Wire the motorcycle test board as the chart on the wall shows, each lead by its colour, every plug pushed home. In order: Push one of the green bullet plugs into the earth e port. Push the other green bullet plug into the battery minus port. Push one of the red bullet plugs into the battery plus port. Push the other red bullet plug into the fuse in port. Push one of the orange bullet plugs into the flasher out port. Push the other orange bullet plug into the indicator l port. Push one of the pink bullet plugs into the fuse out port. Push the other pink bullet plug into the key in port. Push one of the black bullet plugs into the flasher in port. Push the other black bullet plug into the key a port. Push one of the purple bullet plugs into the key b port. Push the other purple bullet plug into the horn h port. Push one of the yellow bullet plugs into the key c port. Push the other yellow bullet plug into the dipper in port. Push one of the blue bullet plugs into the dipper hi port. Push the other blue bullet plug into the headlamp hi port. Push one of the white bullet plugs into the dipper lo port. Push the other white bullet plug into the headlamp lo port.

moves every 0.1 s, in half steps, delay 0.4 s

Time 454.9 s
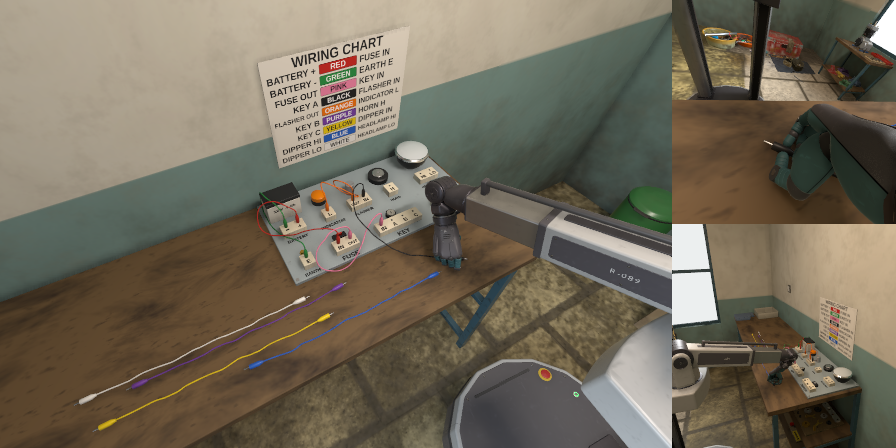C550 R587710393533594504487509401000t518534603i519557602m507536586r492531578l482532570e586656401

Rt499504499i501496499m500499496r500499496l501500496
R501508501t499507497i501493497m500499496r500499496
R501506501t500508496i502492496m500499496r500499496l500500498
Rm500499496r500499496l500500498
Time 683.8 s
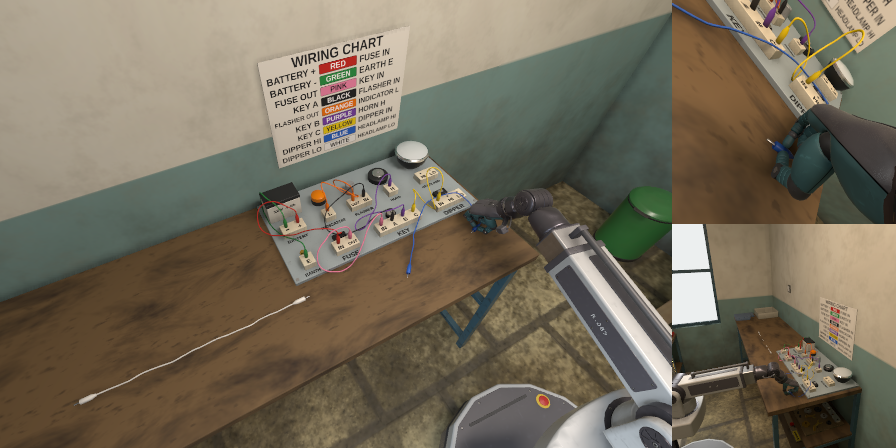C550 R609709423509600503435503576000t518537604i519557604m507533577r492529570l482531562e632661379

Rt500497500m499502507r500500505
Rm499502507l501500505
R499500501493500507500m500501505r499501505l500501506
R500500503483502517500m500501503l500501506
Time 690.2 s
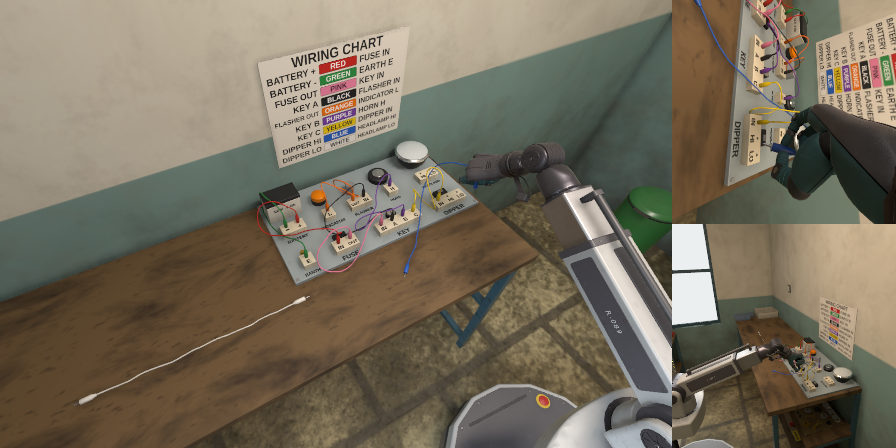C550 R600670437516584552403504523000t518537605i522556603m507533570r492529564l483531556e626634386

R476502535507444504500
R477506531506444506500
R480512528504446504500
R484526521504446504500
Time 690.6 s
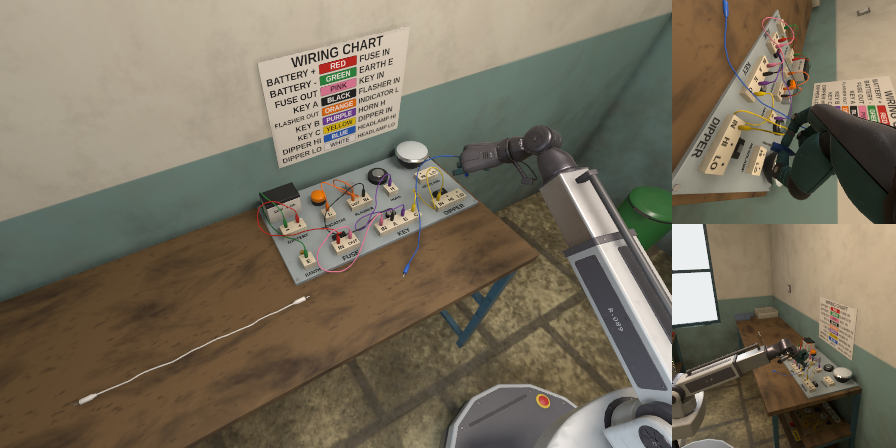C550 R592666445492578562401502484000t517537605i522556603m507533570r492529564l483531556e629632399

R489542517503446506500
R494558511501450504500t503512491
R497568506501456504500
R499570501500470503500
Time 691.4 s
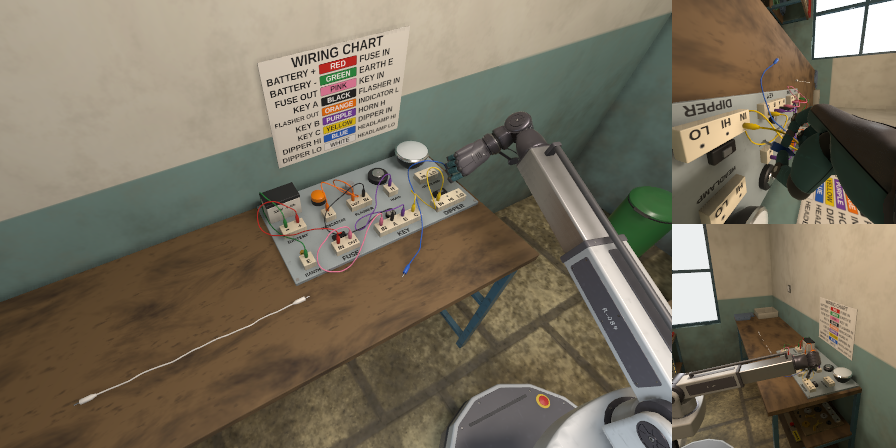C550 R584678453444572541441500419000t518538605i522556603m507533570r492529564l483531556e631645433

R501510501i500497499
Rt501506496
hold
R500500500
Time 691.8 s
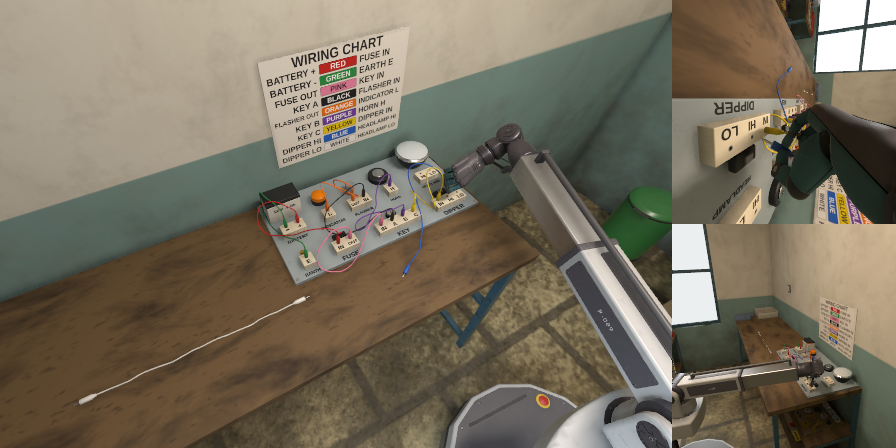C550 R584689453441571537447500415000t519538605i520556603m507533570r492529564l483531556e630654436

hold
hold
R500504500507500504500
R500508500514500508500
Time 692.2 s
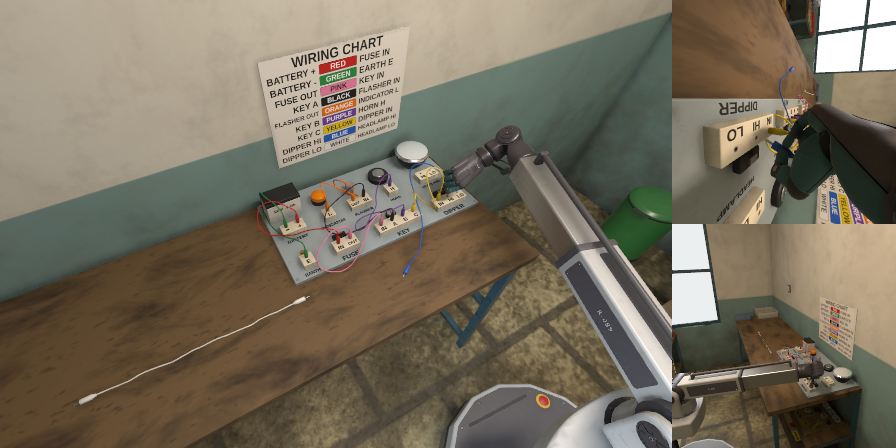C550 R584690453441572537447500415000t519538604i519557604m507533570r492529564l483531556e630655436

R500510500516500510500
R500510500516498510500
R500508500510498507500
R500508500
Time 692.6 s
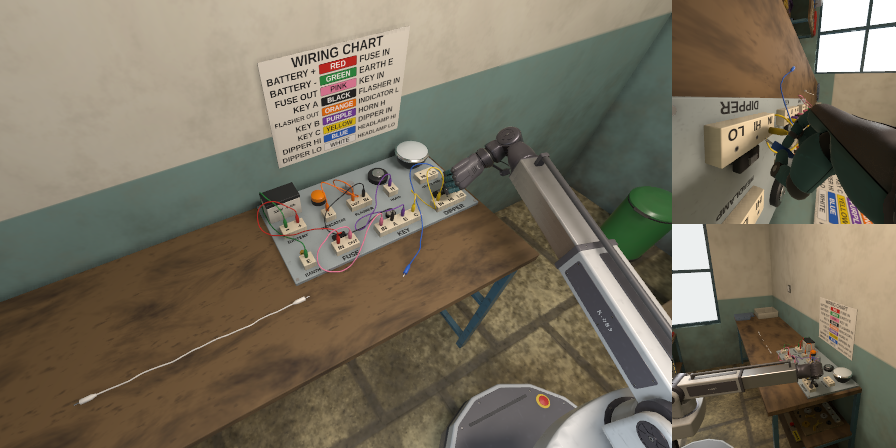C550 R584690453440570538447501415000t519537604i519557604m507533570r492529564l483531556e631655435

hold
hold
hold
Rt500506496
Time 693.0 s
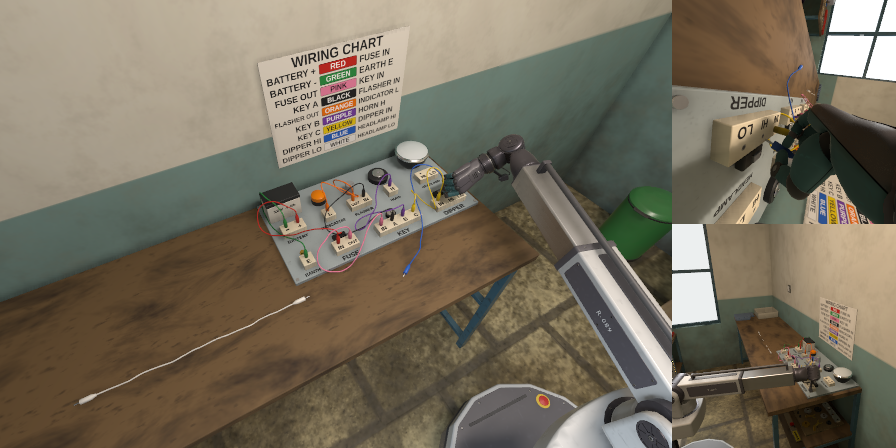C550 R583692453435562545448507415000t519537604i519557604m507533570r492529564l483531556e633659432

hold
hold
hold
hold
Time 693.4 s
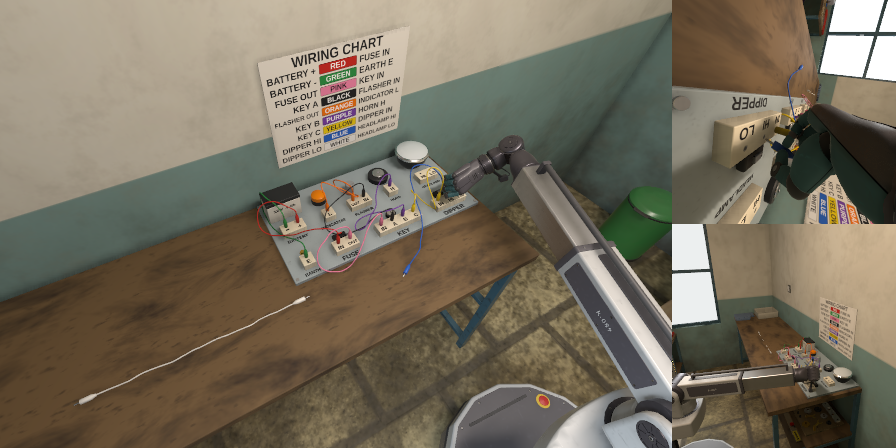C550 R583692453435562545448507415000t519537604i519557604m507533570r492529564l483531556e633660431

hold
R503498500i500497499m500500501r500501499l501500502
R504498499t500505497i500498499m500500502
R504498499m500500503r500501501l501500503
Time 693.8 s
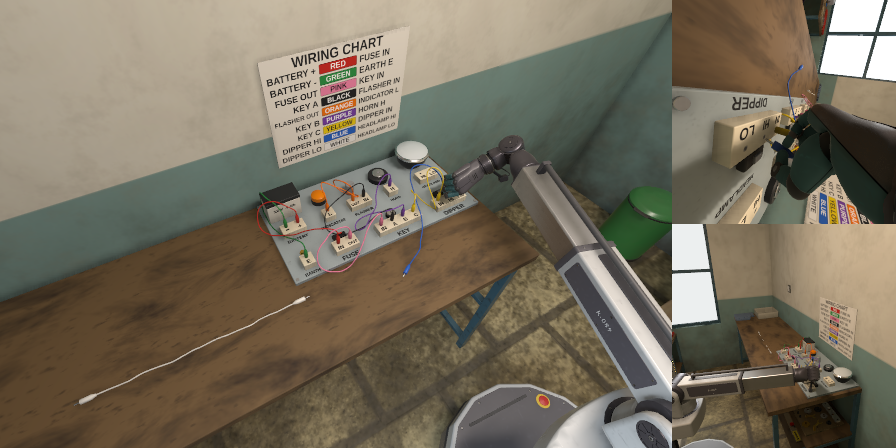C550 R583692453435562545448507415000t519537604i519557604m507533570r492529564l483531556e633660431

R504502499t499504497m500500504r499500501l500500504
R504504499m500500504r499500502l500500504
R503506500500500503500m500501504r499500502l500500504
R504504499506498514500t501503498l501500504
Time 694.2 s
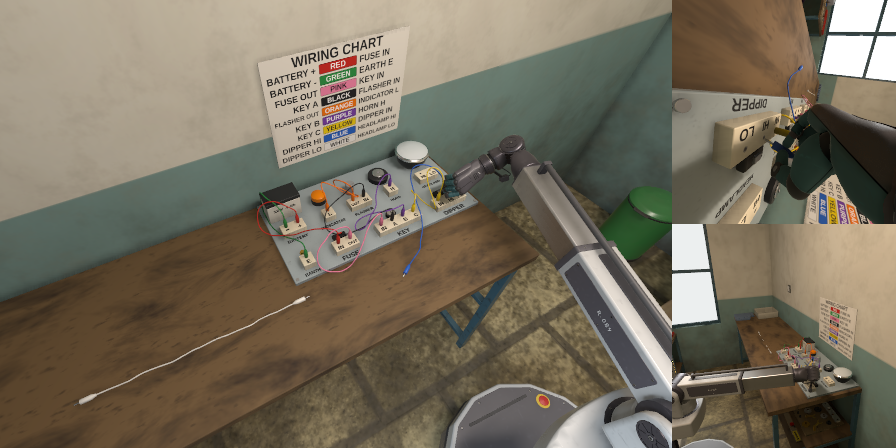C550 R584692453435562545448507415000t519538604i519557604m507533571r492529565l483531557e633660431

R508502497513498527500t501504498
R510500496516498532500t501503498m500500501
R510500496513500530500m500500501r500500499
R510500496507500518500
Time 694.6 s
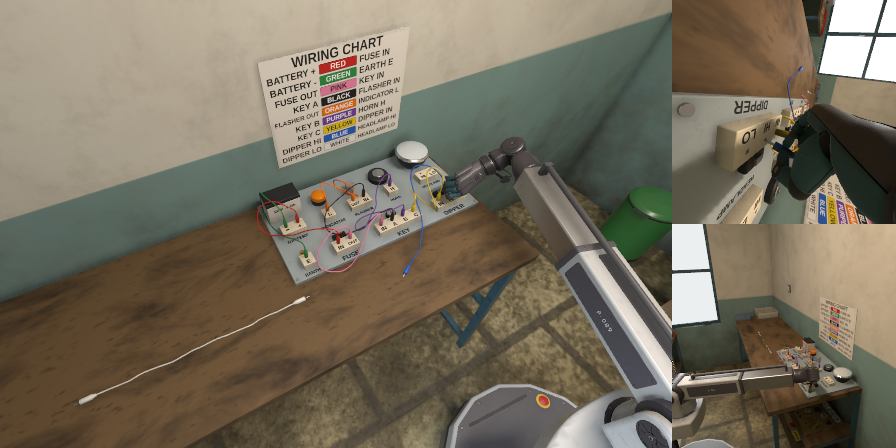C550 R584693452434560545448506415000t518538604i519557604m507533576r492529569l483531561e634660431

R507500496501500507500m500500501
R503500497
hold
hold
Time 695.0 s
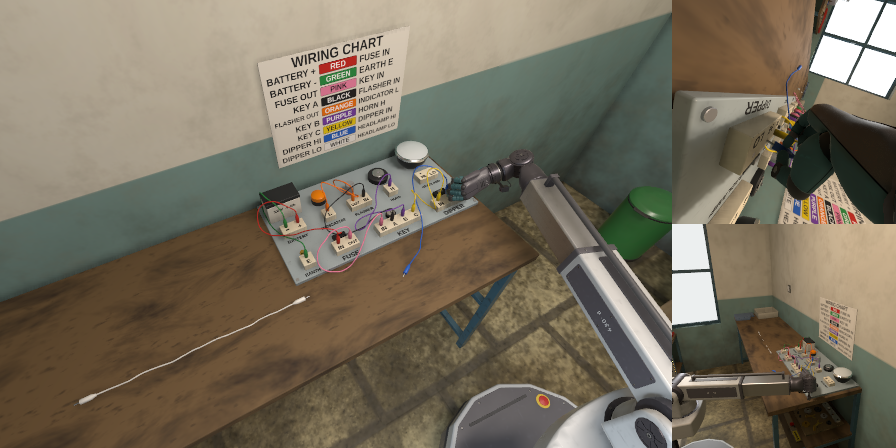C550 R586692451423540549447503415000t518537604i519557604m507533577r492529570l483530562e640668427

hold
hold
hold
R503500500t500505497r500500499
R503500500503500500500t500507496i501495497m500500498r500500497l501501500
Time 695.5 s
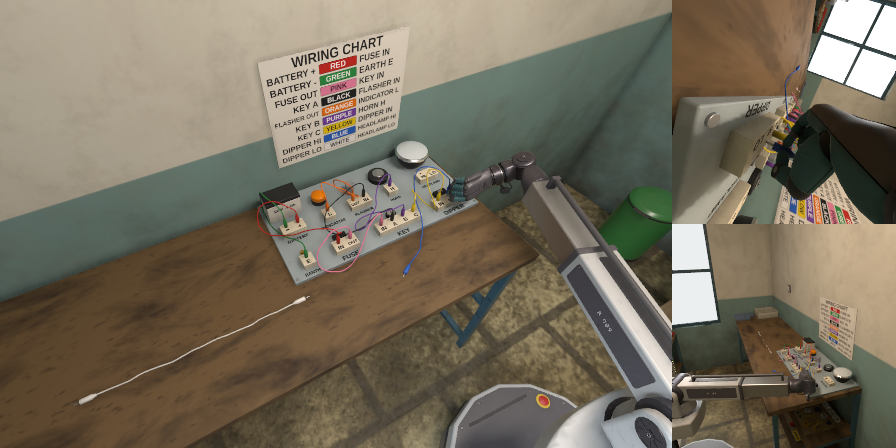C550 R587692451422539549448503415000t518537604i519557604m507533578r492529570l483530562e642670426

Rm500499496r500499496l501500498
Rm500499496l501500497
R501502499m500499496r500499496l500500497
hold
R501502501t501507496m500500497r500500497
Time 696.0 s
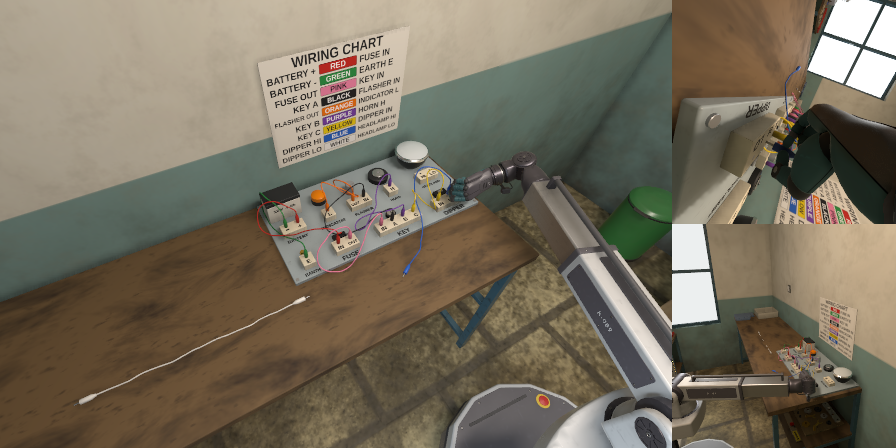C550 R587692451422539549448503415000t518537604i519557604m507533577r492529570l483531562e642670426

hold
R499502501
Rm500500499r500500497l501500500
hold
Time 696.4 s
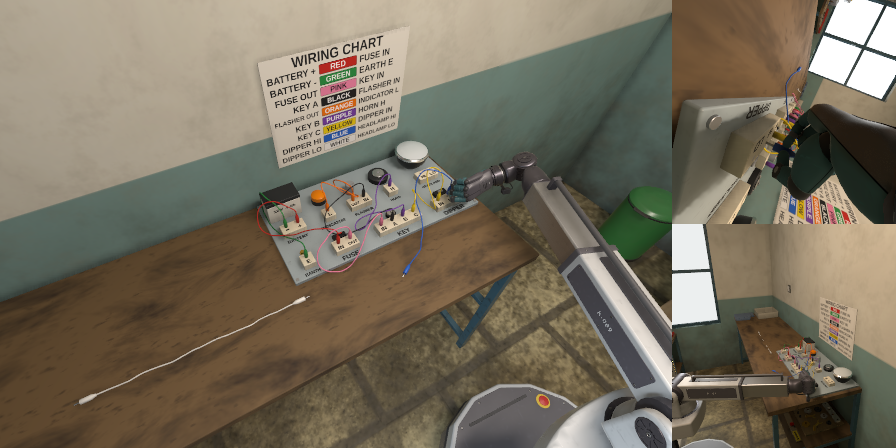C550 R587692451422539550448504415000t517537604i519557603m507532573r492528566l483531558e642670426

R500502500
hold
R501502499
R501504501
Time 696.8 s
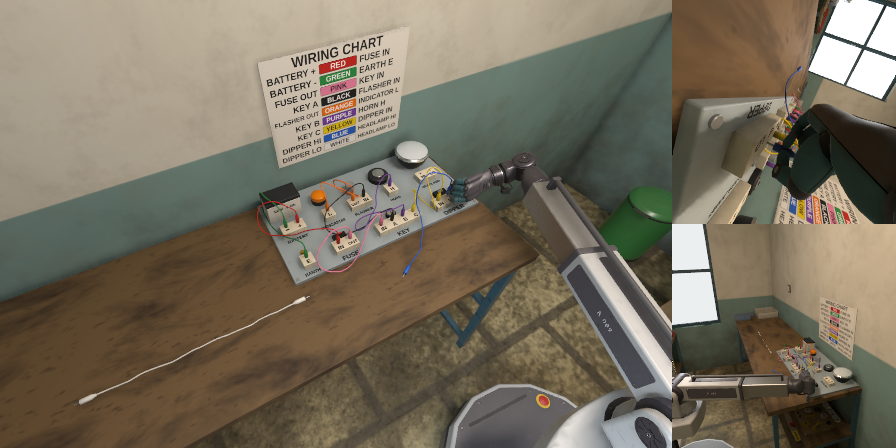C550 R587692451422539550448504415000t517538604i519557603m507532571r492528565l483531557e642670426

R500504503t502508495i501495498
Rt502509494i501494497
R499502501t502510494i501493497
R499504501t503511493i502492496
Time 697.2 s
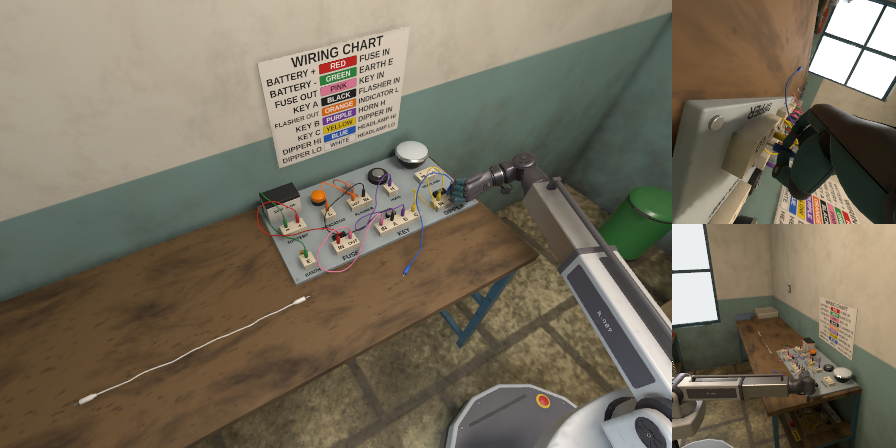C550 R587693451422539550448504415000t517538604i519557603m507532570r492528564l483531557e642670426

Rt503512492i502491495
Rt503514491i502490494
hold
hold
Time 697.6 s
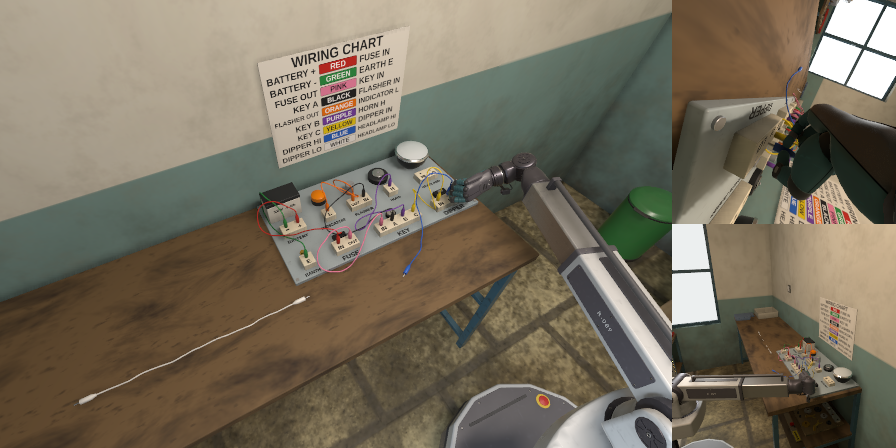C550 R587693451422539550448504415000t517538604i519557603m507532570r492528564l483531557e642670426

Rt502510493i501493496m500500499
Rt502507495i500496498l501500500
hold
hold
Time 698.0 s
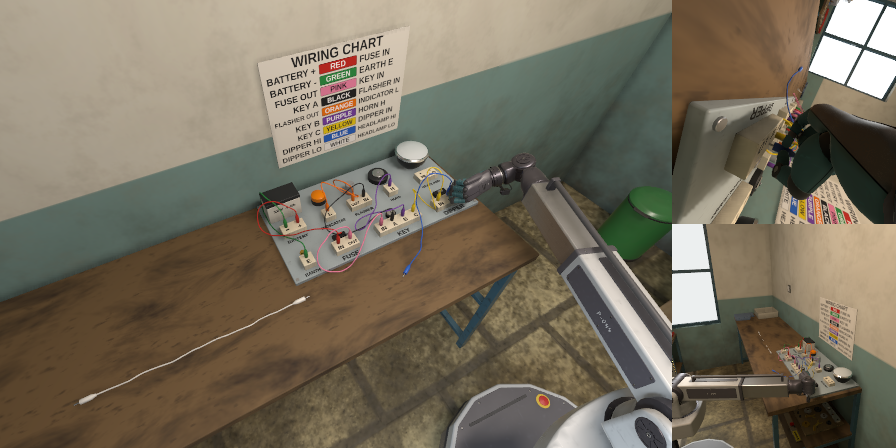C550 R587693451422539550448504415000t518538604i520557604m507532570r492528564l483531557e642671426

Rt501503498i501498499r500500499
Rt500501500i501500500r500500501l500500501
Rt500499500i500501500r500500501
Rr499500500
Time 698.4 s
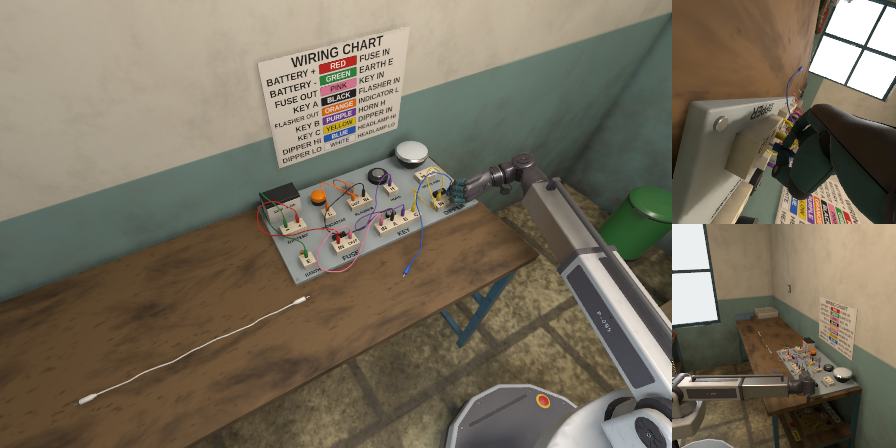C550 R587693451422539550448504415000t518538604i519557604m507532569r492528564l483531556e642671426

Rt500499499i500501500r500500499
Rt500498500i500502501
Rt500495500i499505501m500500501r500501500
Rt500496500i499505501m500501508r499501506l500500502
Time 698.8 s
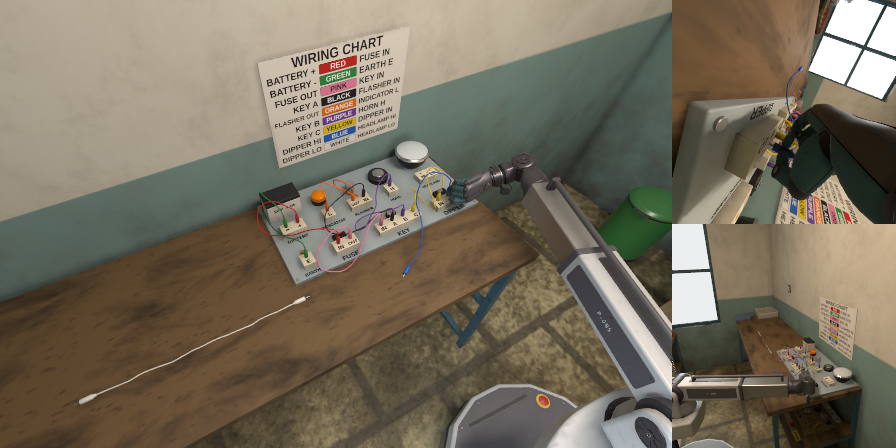C550 R587693451422539550448504415000t518537605i520557604m507532569r493528565l483531557e642671426

Rt500498500m499502509l500501508
Rm499502509r499502510l500500506
R499498501497500497500m499503509r500502508l500500507
R497492503490500490500m500502507l500500506
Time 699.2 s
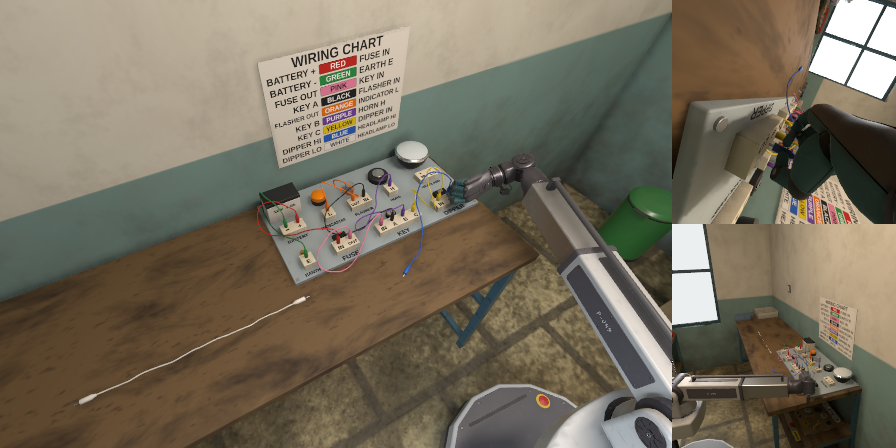C550 R587693451422539550448504415000t518534604i519560604m507532569r493528564l483531557e642671426

R493486504486500486500m500501505r500501503l499502507
R492486506486500483500m500501503
R493488504489500486500m500501502l500501502
R499494501493500493500l500500501
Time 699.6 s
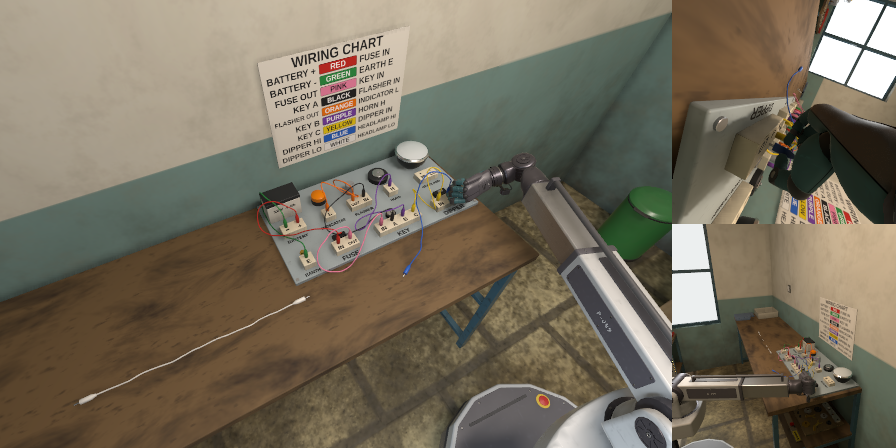C550 R587693451422539550448504415001t518532604i519563605m506534579r491530573l483531563e642670426

hold
hold
Rt500504500i500496499
Rt500505500i501495499
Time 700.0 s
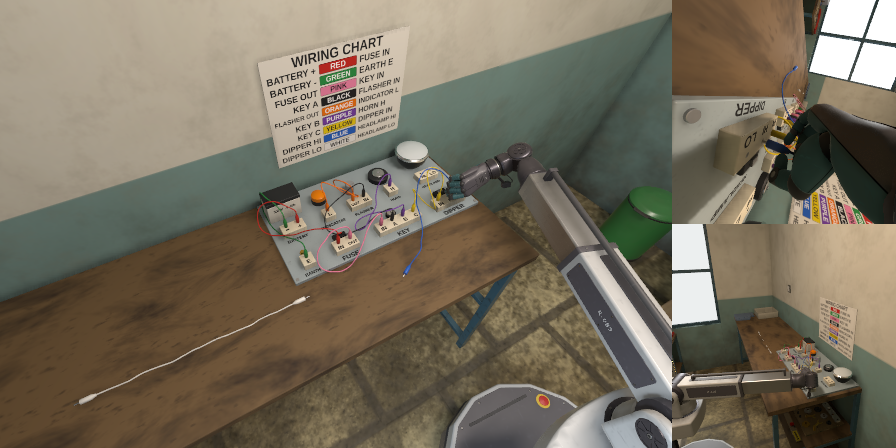C550 R586691451428552545448501415002t518532604i519564605m506536586r492531578l482532570e638664429

hold
Ri501495499
Rt500497500i500495499
Rt500499499i500498499
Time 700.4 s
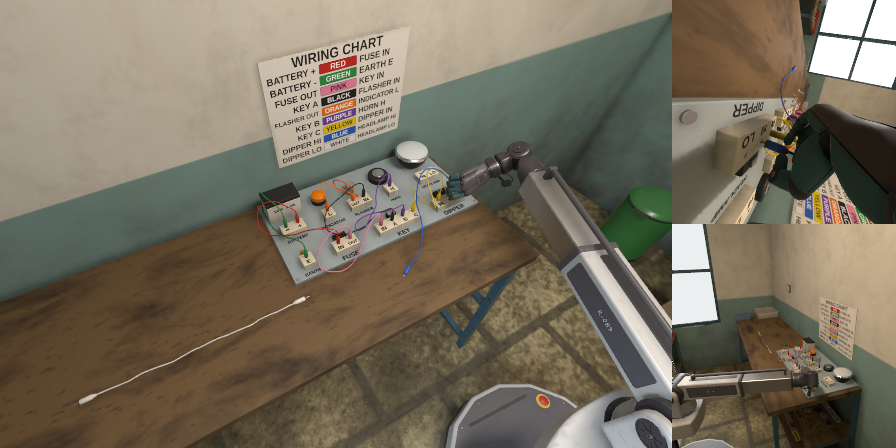C550 R586691451428553544448500415002t518532604i519563605m506536586r492531578l482532570e638663430

Rt501505497i501495497m500499498r500499497l501500498
Rt501510495i502492495m500498496r500499496l502499496
Rt501510495m500498496r500499496
Rm500498496r500499496l502499496
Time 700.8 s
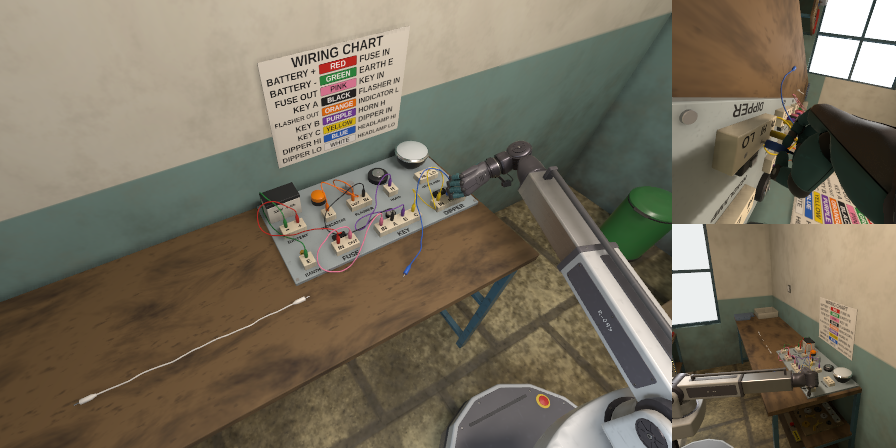C550 R586691451428553544448500415000t518535605i519557604m506536586r492531578l482532570e638663430

Rt501510495i500492495m500498496r500499496l501499496
Rt501511494i500491495m500499496r500499496
Rm500499496r500499496l501500496
Rt501511493m500499496r500499496
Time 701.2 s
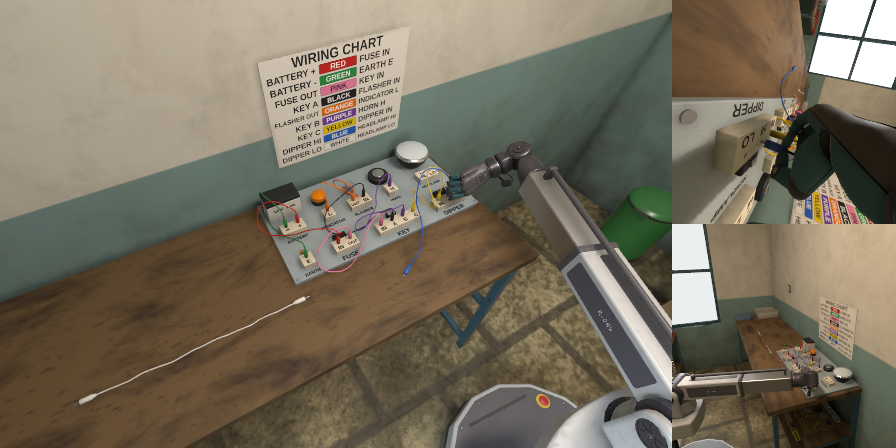C550 R586691451428553544448500415000t518536604i521555603m506535583r492531575l483531567e638663430

Rm500499496r500499496l501500497
Rt501512493i502491494m500499496r500499496l500500498
Rt502515490i503489492m500500497r500500497l500501499
Ri503488492m500501499l500501501
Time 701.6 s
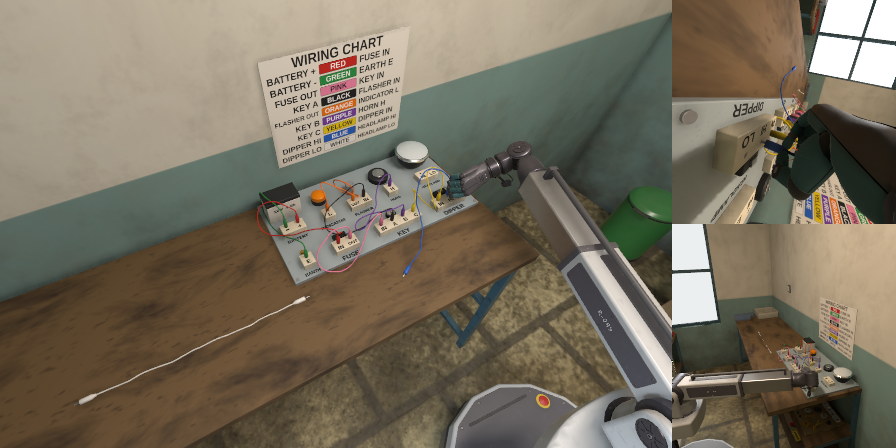C550 R586691451428553544448500415000t517537605i520554603m506533578r492529570l483530561e638663430

Rt502516489i503488491m500501501r500501499l500501503
Ri503487491m500501502r499501500
R499502501t502517488i503487490
R499506501
R499510501t503518487i503486489r500500499
R500514503
R499516504t504519486i504485488l501500501
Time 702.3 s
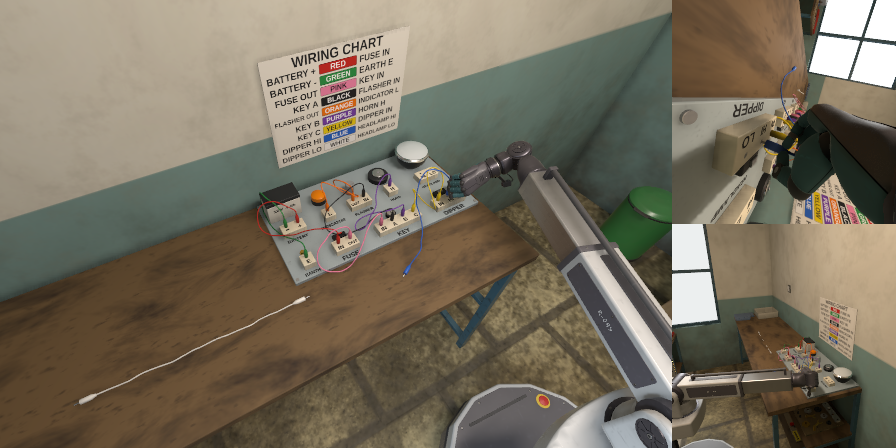C550 R586691451428553544448500415000t517537605i520554603m507533574r492529567l483531560e638663430

R499518504
R496520504
R496522504t505520485i504483487m500500499r500500498l501500500
R494524506
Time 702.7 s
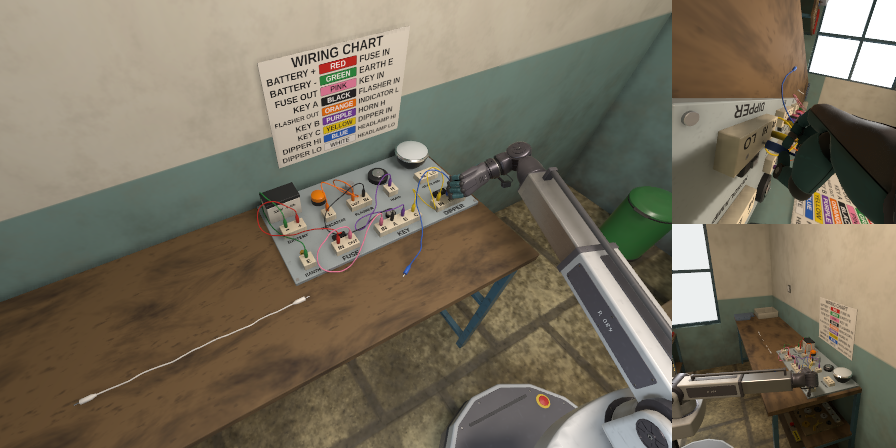C550 R586692451428553544448500415000t516538605i520554602m507533575r492529568l482531561e638664430

R494524506t505521485r500500497
R493524507
R493524507t506522484i505482486m500499499l501500500
hold
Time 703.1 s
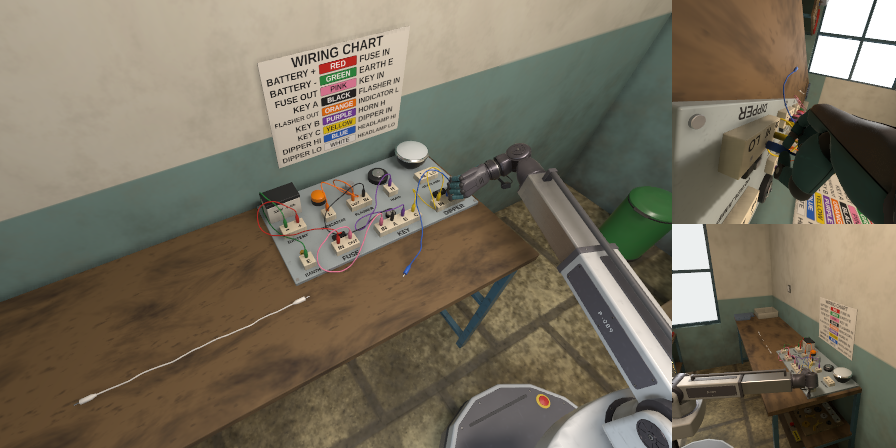C550 R586693451428553544448500415000t515538604i520554602m507533575r492529568l483531560e638665430

Rt506523483i504481485m500500498r499500497l501500499
hold
Rt507524482i505480484
hold
R494516506t506522484i504481486m500499498r500500498l501500500
R496506501t506518488i504485490r500500497l501500499
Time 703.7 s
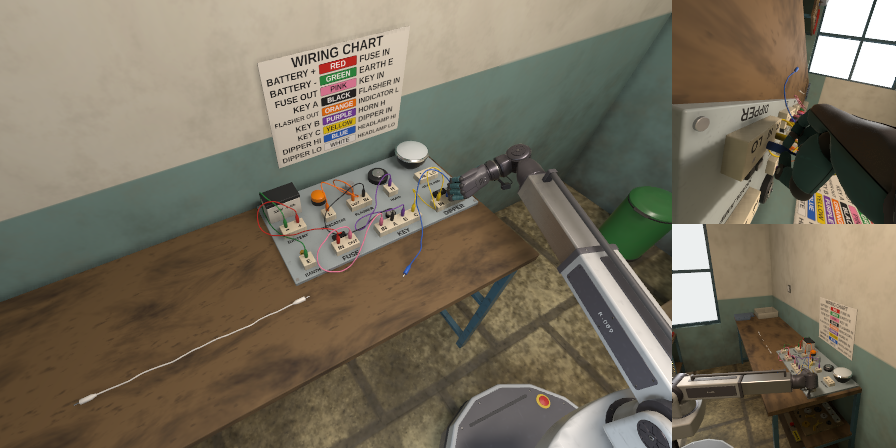C550 R586693451428553544448500415000t514538604i520555602m507533573r492529566l483531559e638666430

R497500500t505514491i502488493m500499498l500500498
R497500500499500499500t504510494i502491496
R497498500497500497500t503509495i501493497m500500499l501500500
R497494500499500496500t503507495i501494497
Rt502507496i501495498
R499496501499500499500t502506496i501496498l501500501
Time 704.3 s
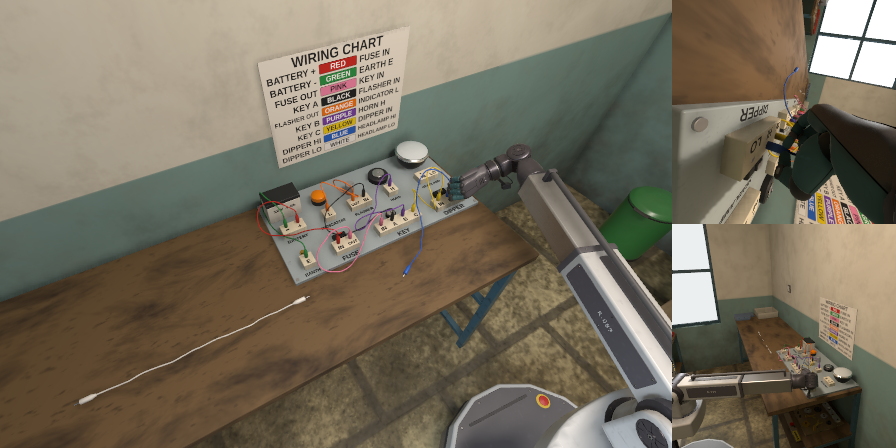C550 R586693451428554544448500415000t515538604i520555602m507532570r492529564l483531557e638665429

R499498501t501505496m500500502r499500500l501500502
Ri501497498m500501503r500501501l501500503
Rt500505497m500501504r500501502l501500504
Rt500504497i500498499m500501504r500500502l500500502
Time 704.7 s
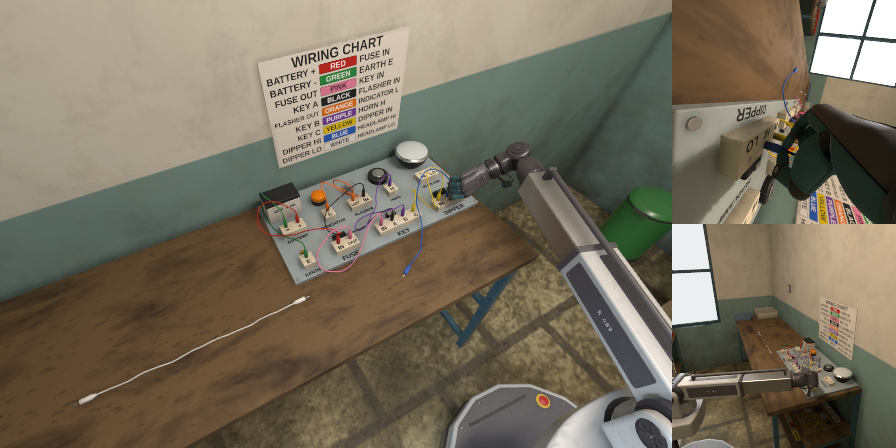C550 R586693451429556544448500415000t517537605i520554602m507532570r492529563l483531556e638664429

Rt500500499i499503501m500501507r499500503l500501504
Rt500496499i498508502m500503509r499499507l500500507
Rt500494500i498509502r499502510l500501510
Rt500494501i499508502m499503505l500501505
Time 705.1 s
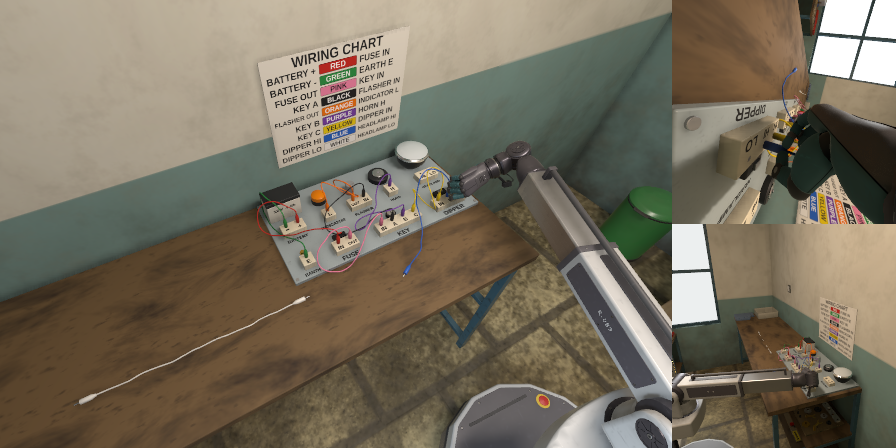C550 R586692451429556543448500415000t518537605i520555603m507533572r492529565l483531558e638663430

Rt500497500i500503501m499501503r500502505l500501502
Ri500501500l500501502
Rt500501499l500501504
R506496497m500500502
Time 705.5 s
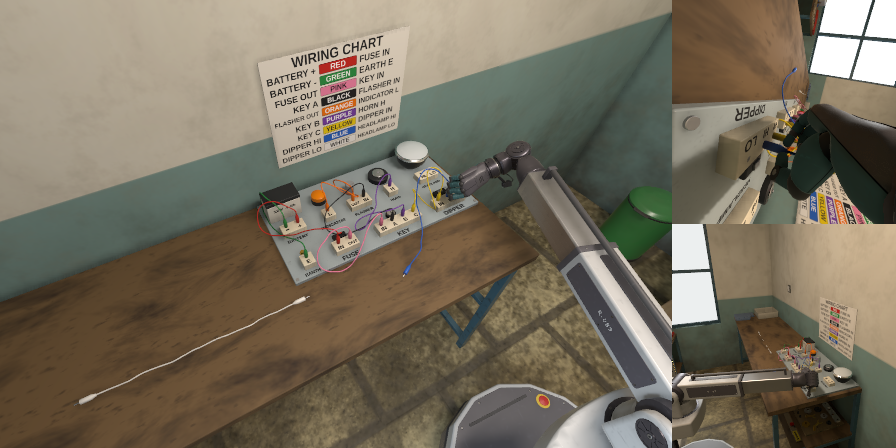C550 R586692451429556543448500415000t518533605i519561604m507535581r492529573l482531565e638663430

R517490491499500499500
R527472484497500494500
R534448480494500492500m500500501
R531432483493500490500
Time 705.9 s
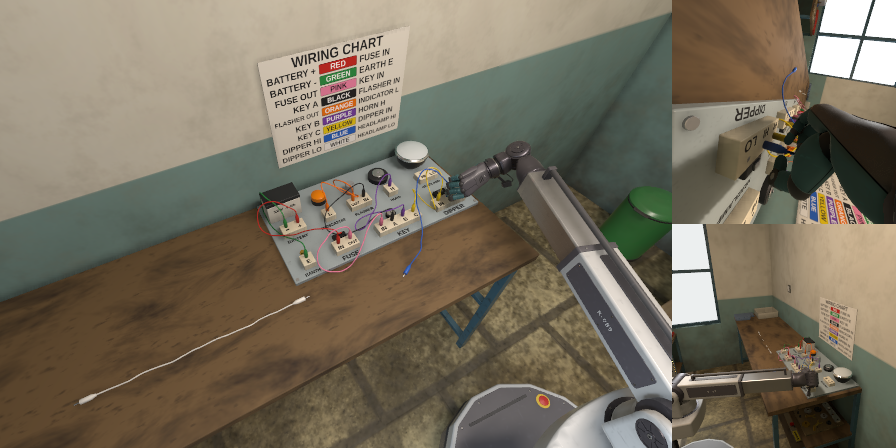C550 R586692451429556543448500415005t518531605i518564605m506536584r492531578l482532569e638663430

R520428489494500489500
R510444496496500493500
R503474500
hold
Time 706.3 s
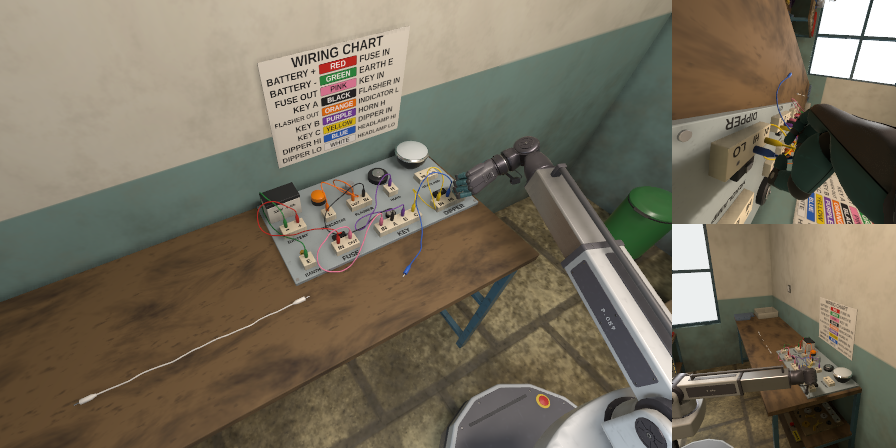C550 R591686448432559542448500415004t518531604i518564605m506536586r492531579l482532570e641657427

hold
R500500500
R499500499499502499500
R493500490497514494500
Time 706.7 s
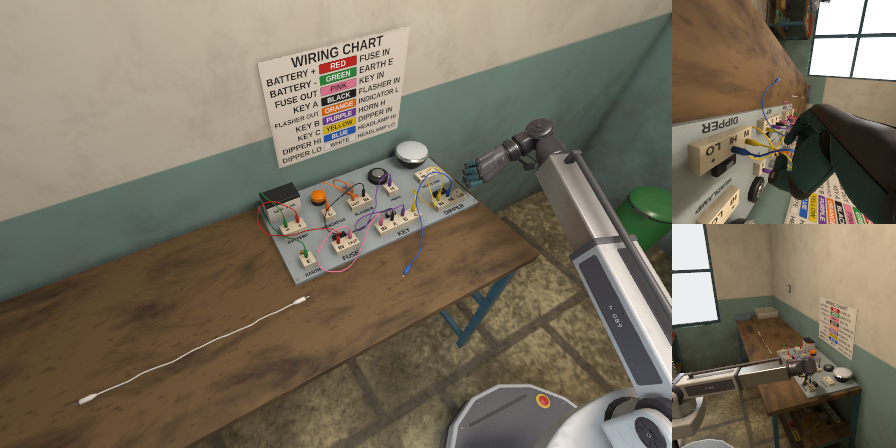C550 R594675446435564540447500415004t518531604i518564605m506536586r492531579l482532570e642645427

R484500482496530490500
R477498472493542487500
R474498469491550486500
R472498466489554486500
R473498465487556487500
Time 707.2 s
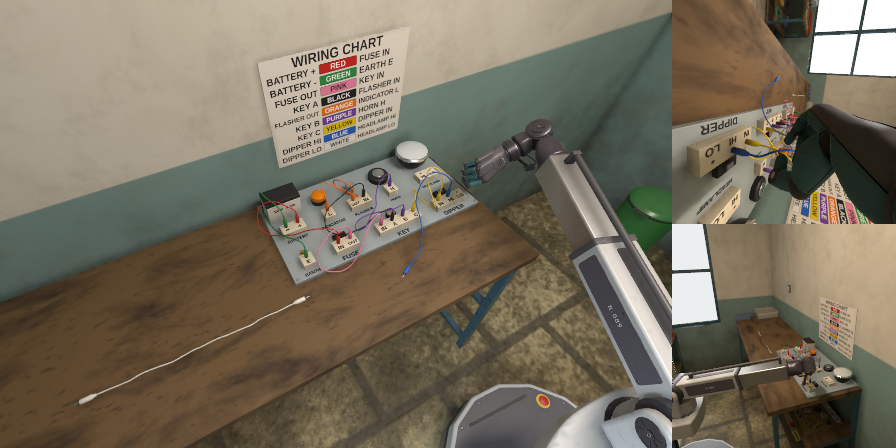C550 R594675445438566542444500417004t518531604i518564605m506536586r492531579l482532570e641645424

R473498465484556487500
R472498463483554489500
R467498462479552490500
R463500455473550490500
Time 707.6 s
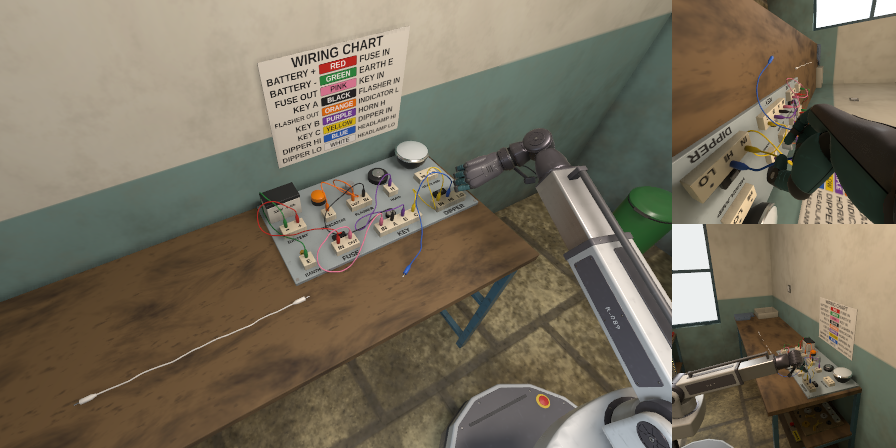C550 R589675439462574555419502442004t518531604i518564605m506536586r492531579l482532570e633641407

R460500452466548492500
R457502446460544494500
R455504444458542497500
R453508442455540500500
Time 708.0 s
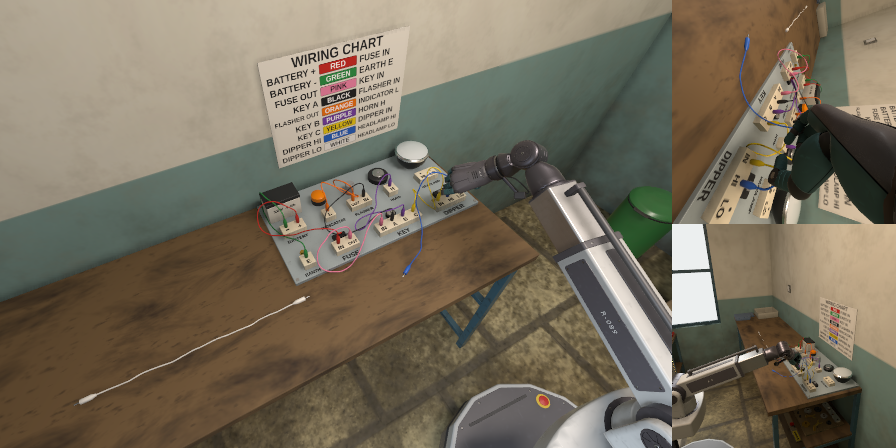C550 R585675432489583555404505473004t518531604i518564605m506536586r492531579l482532570e621638391

R453518442453540504500
R453530439453538507500
R450542436452536511500
R449552435451536513500
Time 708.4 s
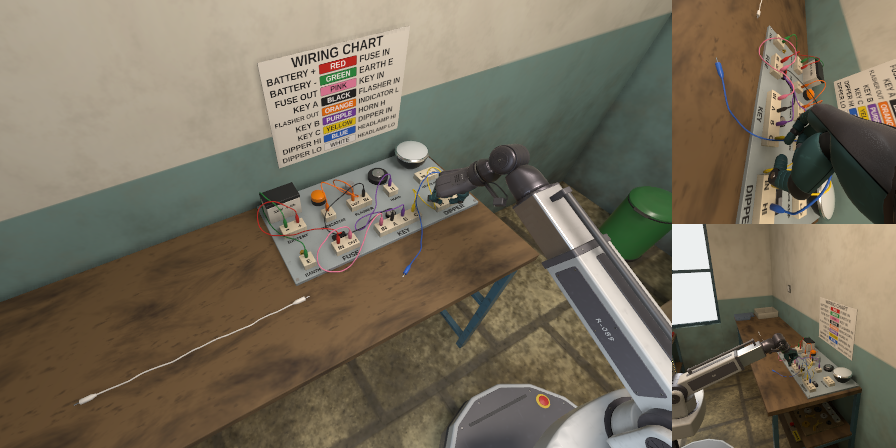C550 R575676419511595528401508510004t518531604i518564605m506536586r492531579l482532570e608634385

R452566438453534516500
R459574445459530516500
R470570459470522513500
R480558475482514510500
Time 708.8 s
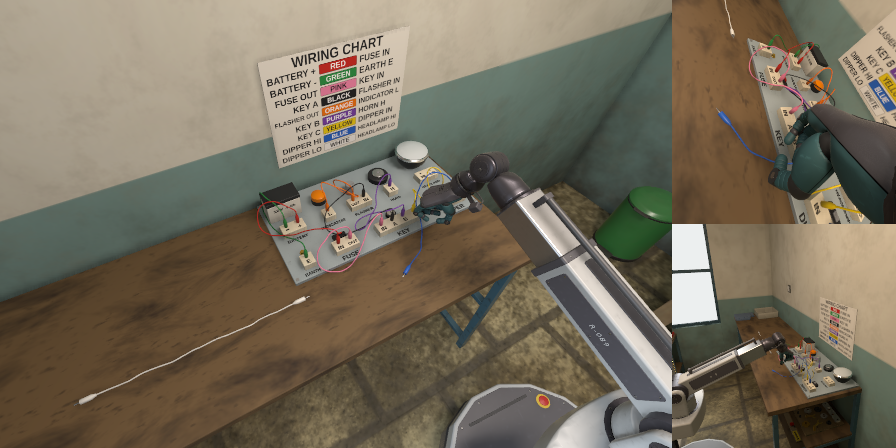C550 R564682404509599491407511534004t518531604i518564605m506536586r492531579l482532570e599638382

R491536489490508507500
R497516497
R500506500499500501500
hold
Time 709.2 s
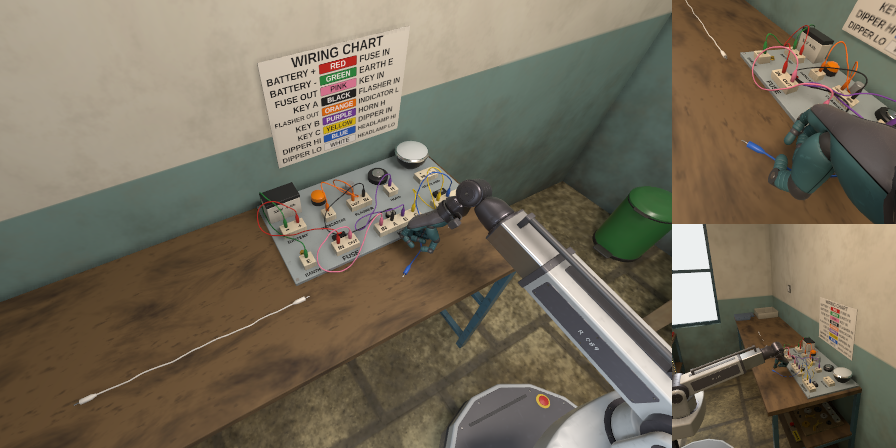C550 R555695392496593464414515549004t518531604i518564605m506536586r492531579l482532570e596653379

hold
hold
hold
R489510486501502504500
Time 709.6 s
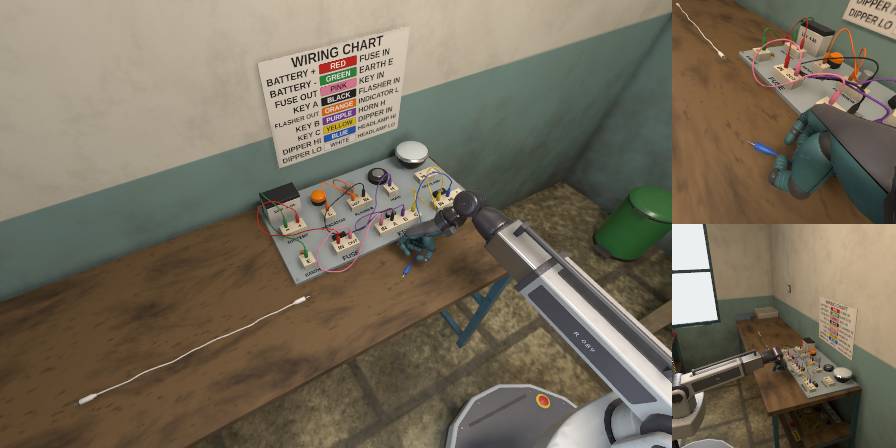C550 R553702389490590458416514552004t518531604i518564605m506536586r492531579l482532570e597658378

R479524470504502507500
R482536470504502507500
R487540482504502504500
R494532494503500503500
R499522499
